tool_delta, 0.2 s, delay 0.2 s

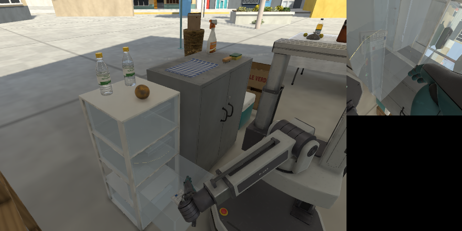R 129 817 624, 75 34 57, -66 31 68, 93, tips 15 -23 116, 21 117 112, 4 118 115, -12 118 111, -29 113 89. Camera 1093, -1 53 85, 100 1 0

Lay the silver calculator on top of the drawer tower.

R498540504515523521500t500500500i500500500m500500500r500500500l500500500
